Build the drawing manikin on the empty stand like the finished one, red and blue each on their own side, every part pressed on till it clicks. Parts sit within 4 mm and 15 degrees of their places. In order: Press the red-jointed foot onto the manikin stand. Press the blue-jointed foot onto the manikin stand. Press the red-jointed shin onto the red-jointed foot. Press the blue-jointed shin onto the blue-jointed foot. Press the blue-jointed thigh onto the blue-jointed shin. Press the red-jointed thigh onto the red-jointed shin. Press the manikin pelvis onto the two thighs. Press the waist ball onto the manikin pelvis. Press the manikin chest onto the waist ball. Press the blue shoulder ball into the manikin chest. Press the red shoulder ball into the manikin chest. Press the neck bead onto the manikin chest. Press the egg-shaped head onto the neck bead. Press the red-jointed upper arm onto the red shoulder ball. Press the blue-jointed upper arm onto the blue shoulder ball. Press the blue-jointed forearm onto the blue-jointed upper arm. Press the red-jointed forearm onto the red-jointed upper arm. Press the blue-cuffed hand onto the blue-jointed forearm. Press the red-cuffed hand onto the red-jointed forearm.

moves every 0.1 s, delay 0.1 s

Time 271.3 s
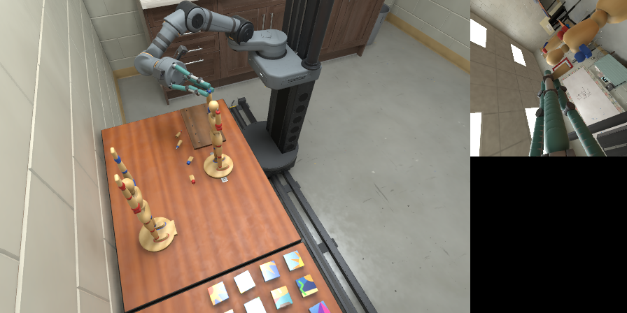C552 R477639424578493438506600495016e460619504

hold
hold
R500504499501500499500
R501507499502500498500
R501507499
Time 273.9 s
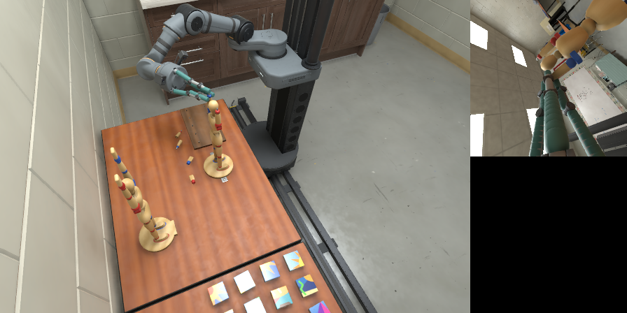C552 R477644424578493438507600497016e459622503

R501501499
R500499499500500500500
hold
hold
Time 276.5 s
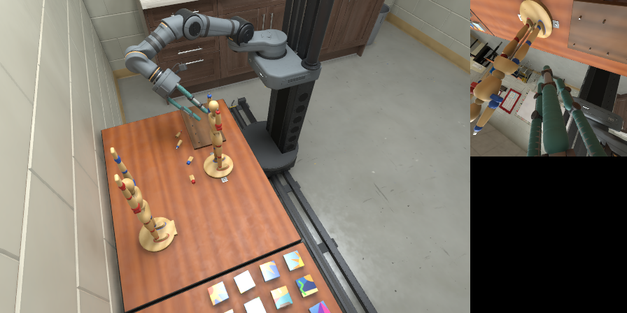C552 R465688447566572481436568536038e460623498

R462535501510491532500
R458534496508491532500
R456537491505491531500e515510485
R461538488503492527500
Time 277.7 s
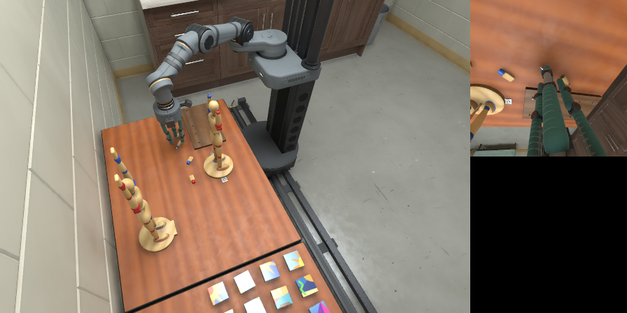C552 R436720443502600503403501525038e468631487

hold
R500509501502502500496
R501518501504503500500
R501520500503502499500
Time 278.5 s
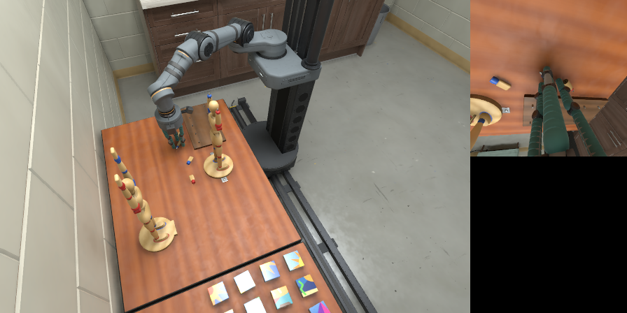C552 R437727444502600507404500528034e468636484

hold
R500500500500500500466
hold
hold
hold
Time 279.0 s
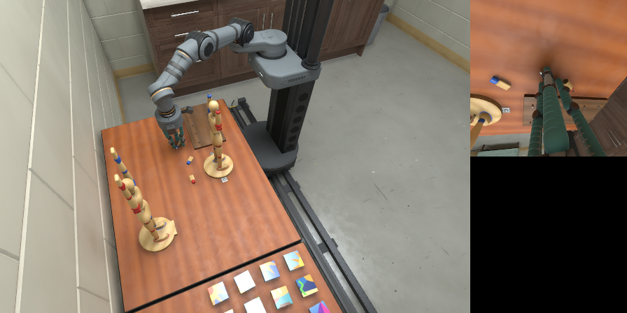C552 R437727444503600507404500529025e468636484

hold
hold
hold
hold
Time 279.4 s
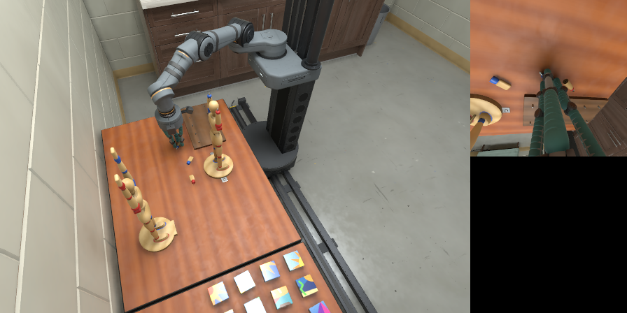C552 R437727444503600507404500528021e468636484

R500499500
R499497500
R500493500
R500484499
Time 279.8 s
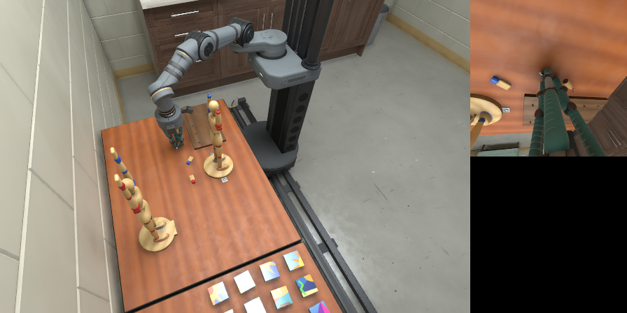C552 R437726444503600507404500528021e468635484

R502475499499499498500
R506465498496496494500
R511456496492493488500
R517449494487489482500
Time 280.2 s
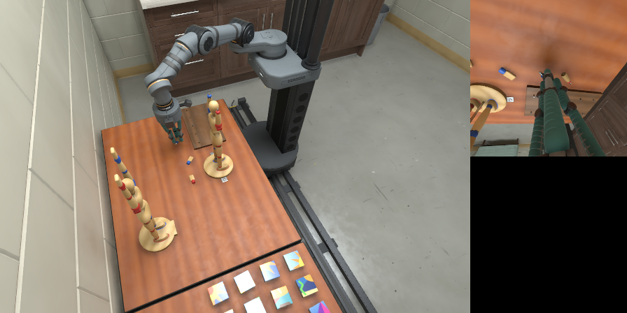C552 R438714443508600503403507524021e467627487

R522446491482486478500
R524446489478485478500e483493518
R523446488475485479500e484498520
R522447489472485482500e485498522
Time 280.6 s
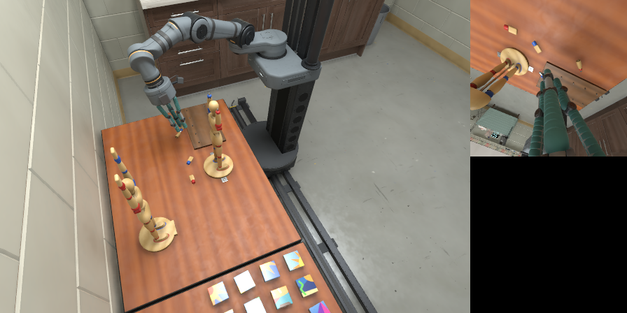C552 R447691438538591481408538498021e461622495

R521448490470485484500
R521449490469486486500
R520450490468487488500
R520452490467488490500
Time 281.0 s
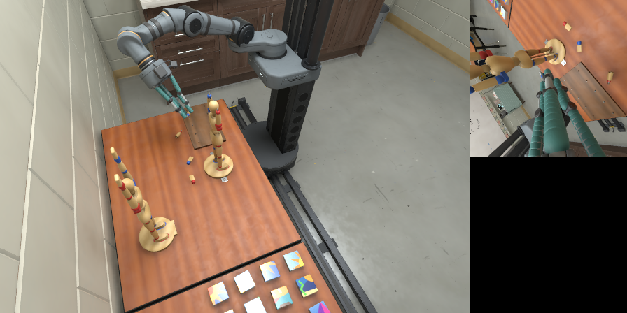C552 R456669434561566456421547460021e457621503

R519452491466490491500
R518453492465492493500
R517454493465493494500
R517456493466494495500
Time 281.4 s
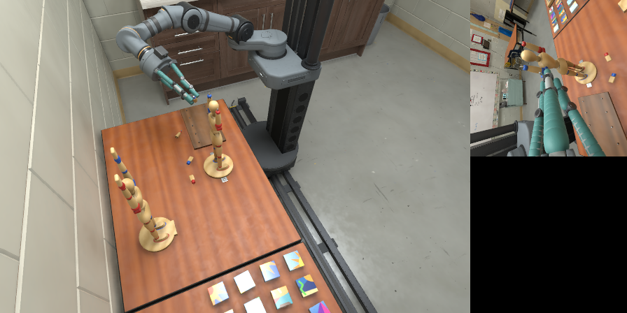C552 R464648430574532441433526431021e456621510

R517460492468496496500
R519471490475498498500
R520484489483499499500
R516495489491499499500
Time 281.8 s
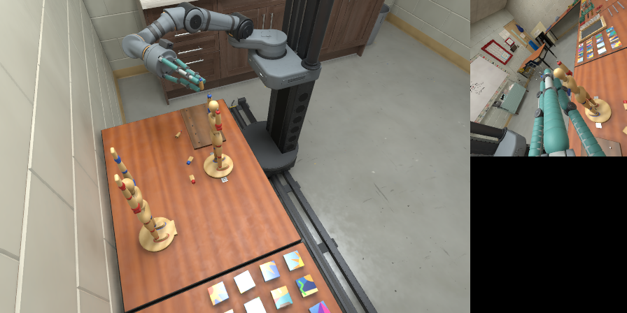C552 R472634426578504437437497422021e459623510

R510501492
R505502496
R502501499
hold
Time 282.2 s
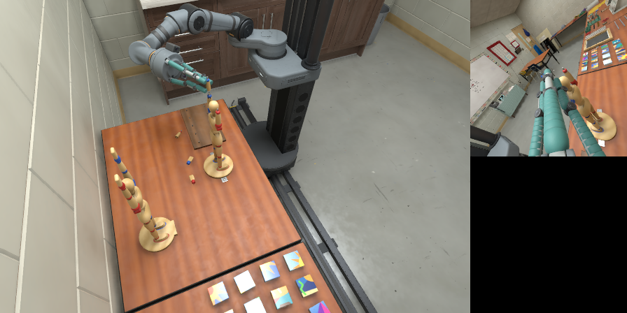C552 R476633423578500438438493422021e460623509

hold
hold
R501504499501500500500
R501508499502500500500
R501508500502500500500
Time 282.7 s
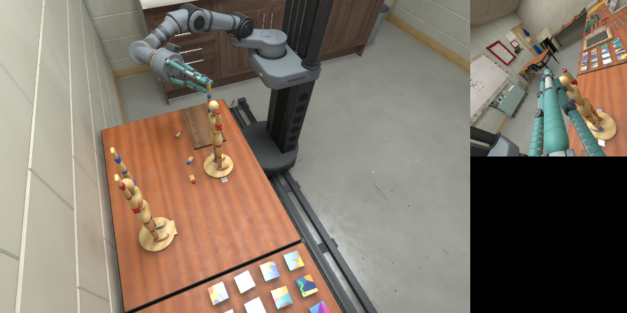C552 R476635423578501438438494422021e460623508

R500505500
R500503500
R500503500
hold
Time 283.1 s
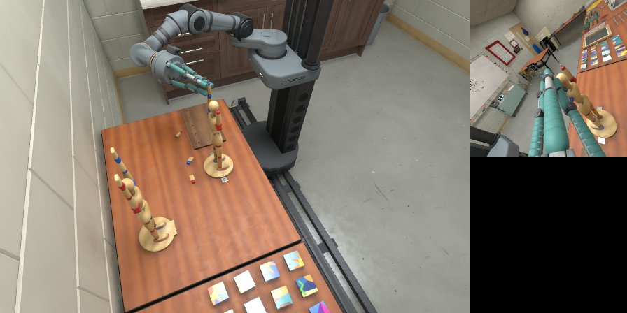C552 R476637423578501438438495422021e460623508

R500502500
hold
hold
hold
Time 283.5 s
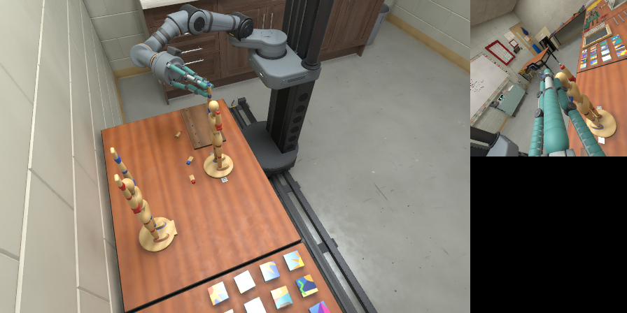C552 R476637423578501438438495422021e460624508

R500502500
R500504500
R500505500
R500504500
R500505500501500501500
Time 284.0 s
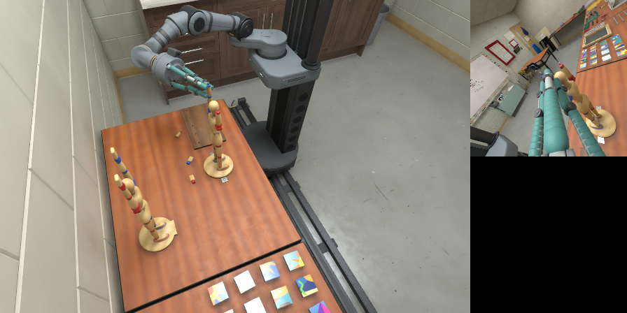C552 R476638423578501438438495422021e460624508

R500507499
R500509499502500502500
R500510499503500502500
R500511498
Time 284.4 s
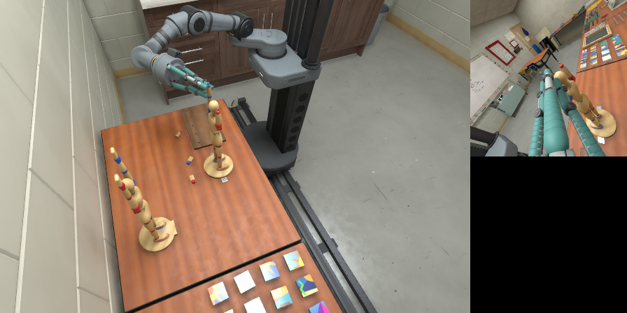C552 R476639423578501437438495422021e460624508

R500513498503500502500
hold
hold
R501509498502500502500
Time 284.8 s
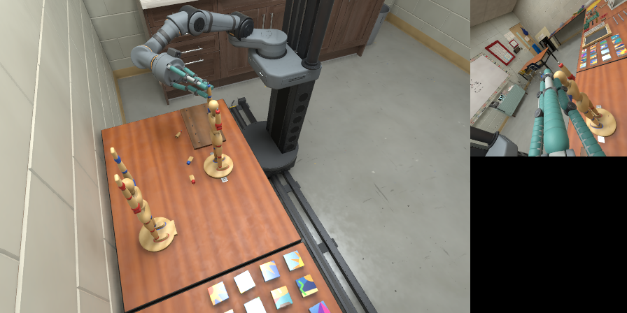C552 R476639423578501437437495422021e460625508

R501504498501500501500
R500501498
R500499498501500500500
R500499499500500500500
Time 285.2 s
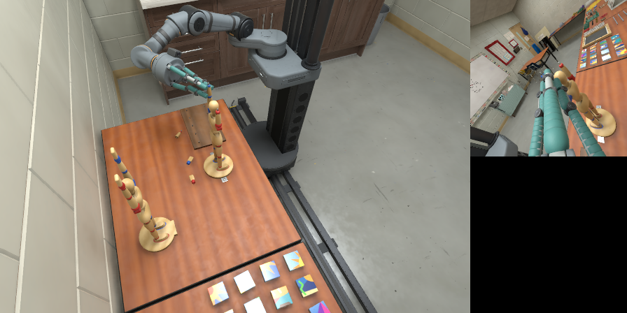C552 R476639423578502437438495422021e460624508

hold
hold
R500499500500500500522
hold
hold
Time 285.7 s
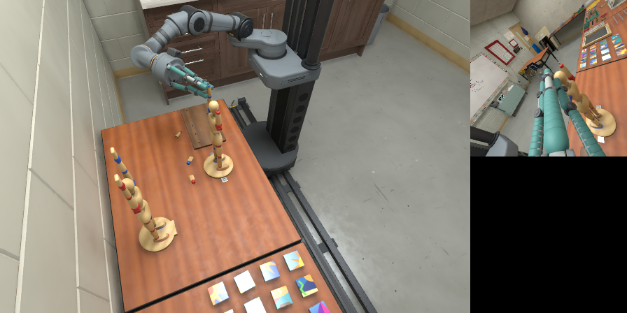C552 R476638423578502438438495422028e460624508

hold
hold
hold
R499501501
R497501502
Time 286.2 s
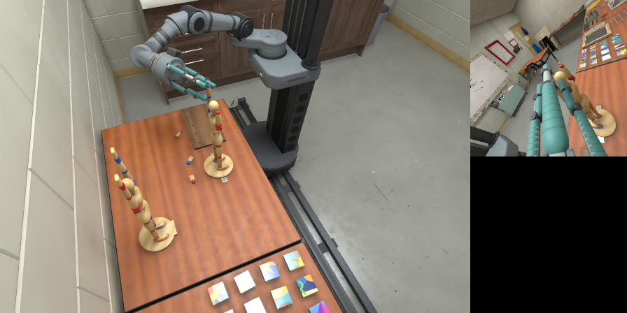C552 R476638423578502438438495422043e460624508

R493500506
R487498510
R484501514504500500500
R485510515510499500500
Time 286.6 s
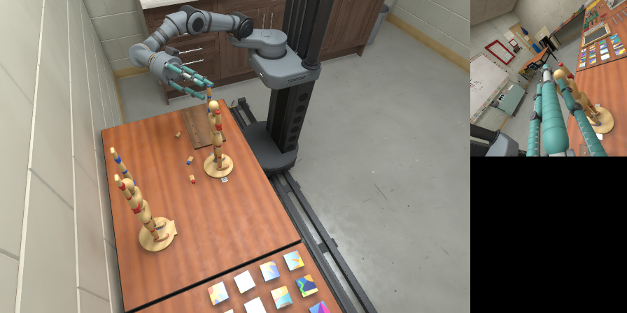C552 R472638426578502437438496422043e458625511

R489522514517498501500
R493535511525498502500
R496543510530500504500
R496547512532501505500
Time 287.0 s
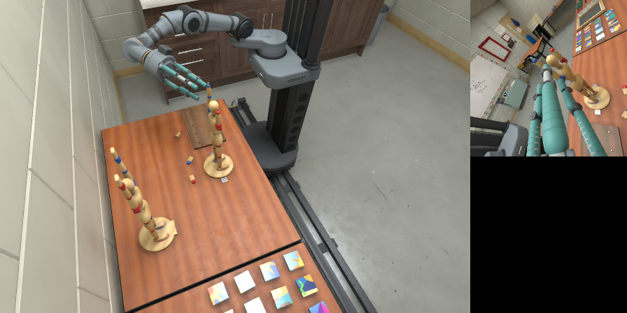C552 R468649432579521442439518423043e456625510

R494548515532503506500
R491548515532505507500
R488547516531508508500
R486546516530510510500
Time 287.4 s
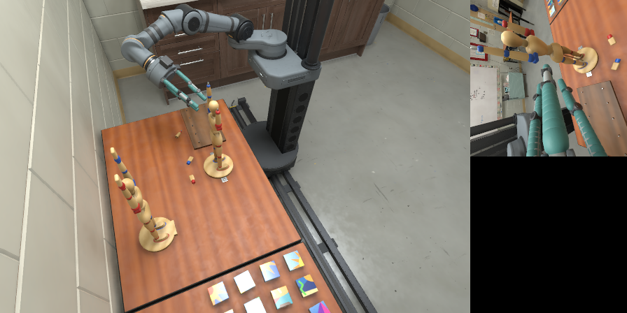C552 R465670438573552456432546443043e457623507

R483544518529512512500
R481542518528513513500
R478541518526515514500
R476539517524517516500
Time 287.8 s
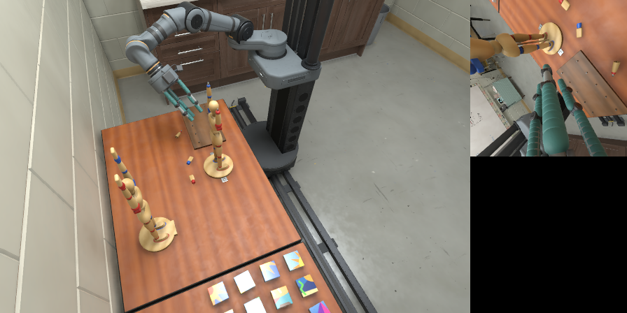C552 R457689446555578472417551478043e460619505

R473536518521519518500e512496500
R472533517519520519500
R470531516516520520500
R470529514513520520500
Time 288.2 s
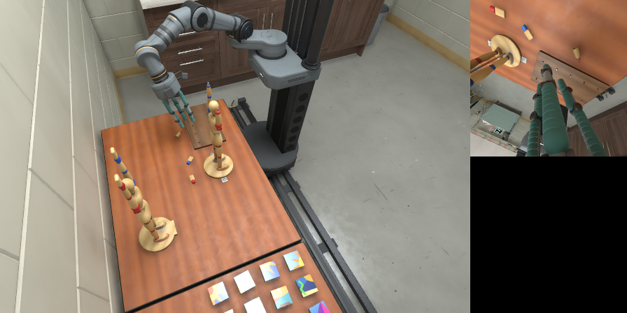C552 R446704454527596487405529516043e465618504

R474527511510518518500
R480525508507514514500
R488522505504509509500
R495516502
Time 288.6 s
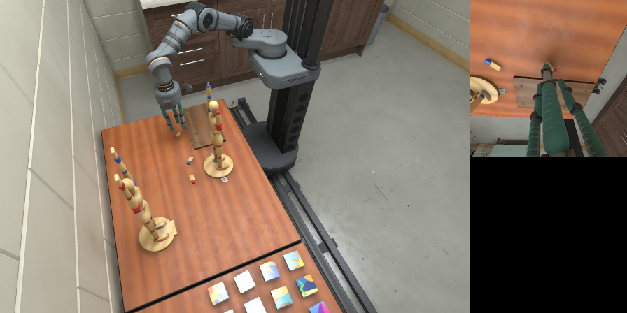C552 R436716458502600498408503540043e468620503

R498509501500501502500
R500504501
hold
hold
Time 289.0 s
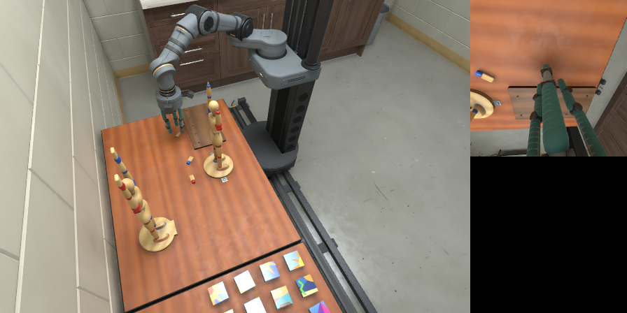C552 R435719459499600498409500542043e469621503

hold
hold
R500506500501501500494
R500512500501501499500
R499517499501501499500
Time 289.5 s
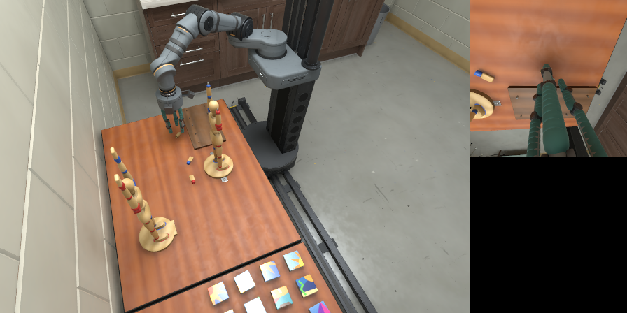C552 R435721459499600499409500543039e468623502

R499519500
R500515500
R500508500
hold
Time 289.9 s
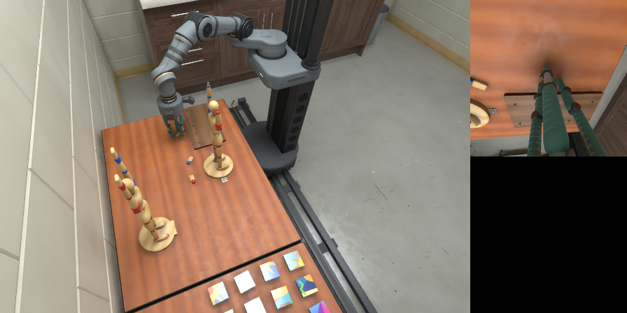C552 R435728459500600500410500543037e467627500

R500501500
hold
hold
R500501500500500500463
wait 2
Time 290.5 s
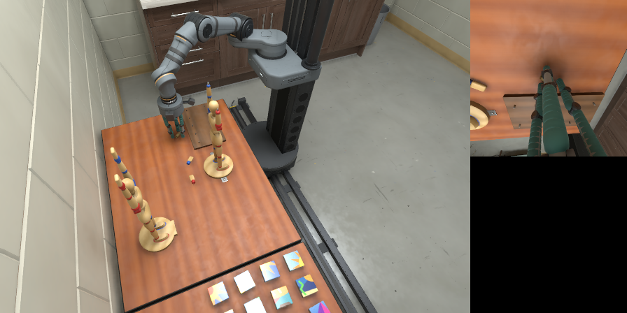C552 R435728459500600500410500543036e467627500

hold
R500500499
hold
hold
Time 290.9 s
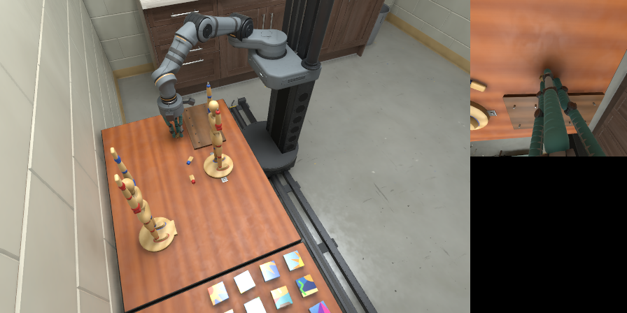C552 R435728459500600500410500543022e467627500

hold
R500498500
R500496500
R500490500
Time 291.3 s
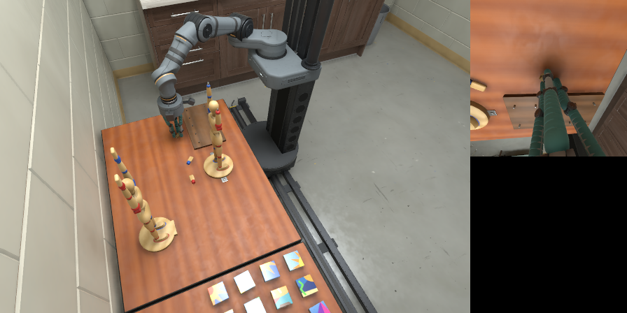C552 R435728459500600499410500543021e467626500

R500482500
R504472501502497501500
R510463502505493501500
R519455501509487503500
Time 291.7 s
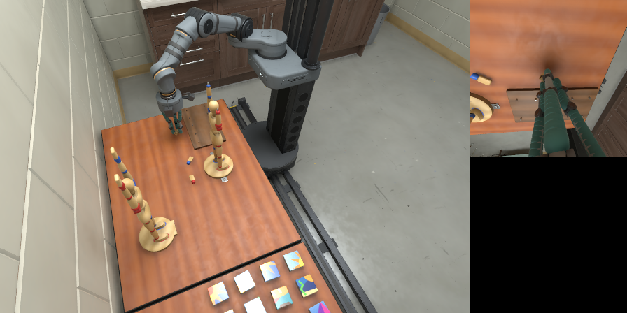C552 R436718459499600501409499540021e470619501

R526451501512482505500
R532448500515477506500
R534447499517475507500
R533448496518474508500
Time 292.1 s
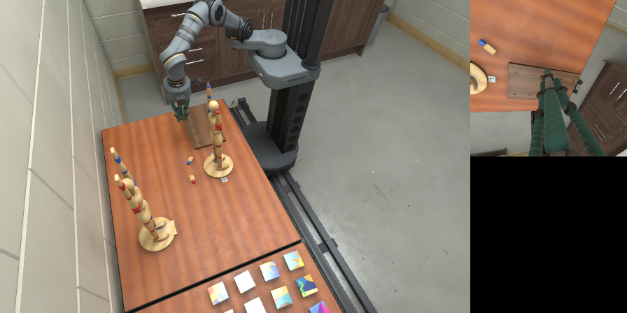C552 R447697459489598516401487512021e484606496

R533448494519473509500
R533449491519472511500
R532450489519472512500
R531452486519473513500
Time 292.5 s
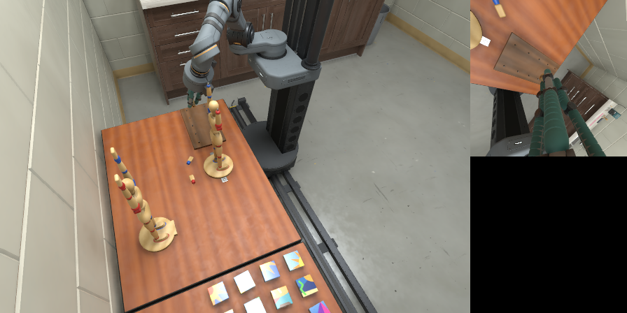C552 R460674456466589531408476467021e501598489

R530454484518473515500
R529457481517474516500
R528459478517474517500
R526463474516474518500
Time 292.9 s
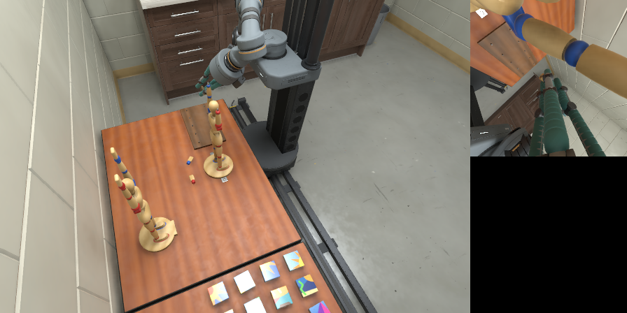C552 R473655449436570532435473429021e520594483

R525466471515474520500e537502491
R524469468513474521500
R523471465512475522500
R522475461510475523500
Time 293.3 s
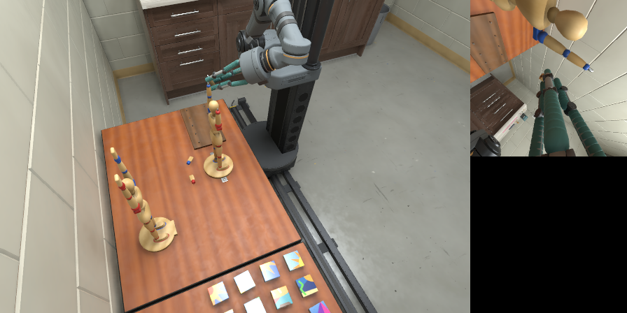C552 R483640436411543514475477406021e534595480

R521479457508475523500
R518484455505475523500
R514489453503477523500
R507496455502480519500
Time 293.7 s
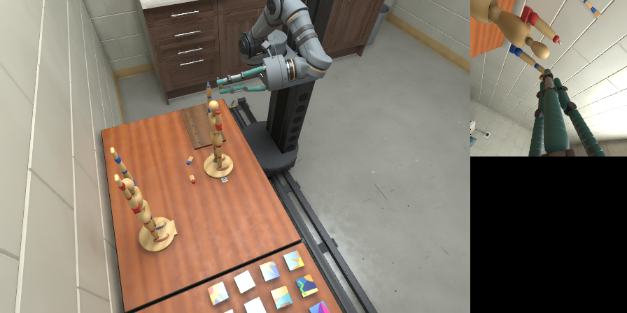C552 R491632417402510482516486402021e542598477

R498502462501485514500
R491504475500491508500
R488504487500496503500
R491502495
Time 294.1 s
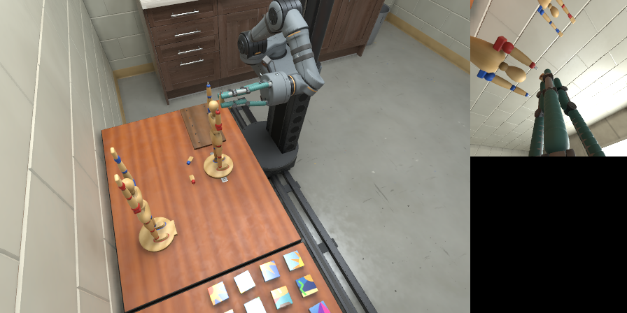C552 R490633403407493464536493407021e541603472

R495501499
hold
hold
hold
hold
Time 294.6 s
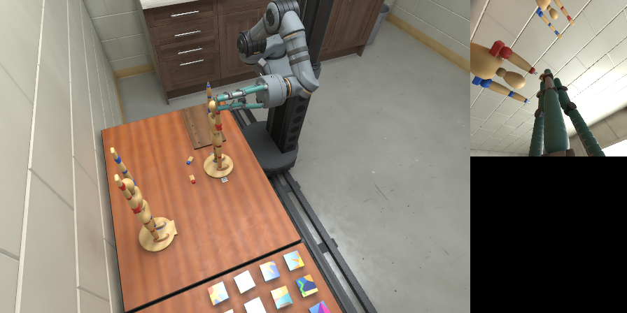C552 R488633402407493464536493407021e540603472

R499503501
R498506502
R499507502
R499505501
R500503500
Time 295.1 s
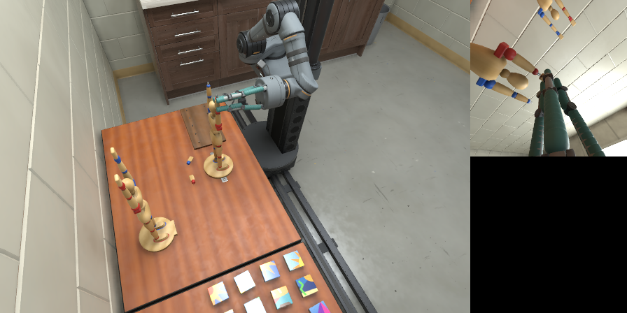C552 R488636403407493464537493407021e540604472

R500502500
R500502500
R500502500
hold
